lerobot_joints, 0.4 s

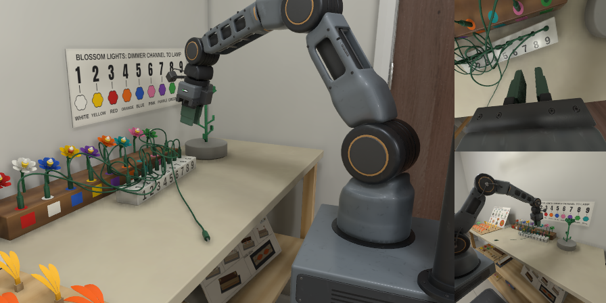R joints 21 26 85 5 56 -17, 565 -185 170, 23 -2 -97, -12 -99 -1, 19. Torso joints 391. Base. Camera 51 790 366, 37 -89 -25, -92 -38 0
{"j1.pos": 21.4, "j2.pos": 26.0, "j3.pos": 85.2, "j4.pos": 4.5, "j5.pos": 56.3, "j6.pos": -16.6, "grip.pos": 21, "t1.pos": 390.8, "forward.pos": 0.0, "left.pos": 0.0, "turn_left.pos": 0.0}

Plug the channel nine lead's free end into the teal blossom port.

{"j1.pos": 12.3, "j2.pos": 25.9, "j3.pos": 85.3, "j4.pos": 2.2, "j5.pos": 78.8, "j6.pos": 7.6, "grip.pos": 21, "t1.pos": 390.8, "forward.pos": 0.0, "left.pos": 0.0, "turn_left.pos": 0.0}
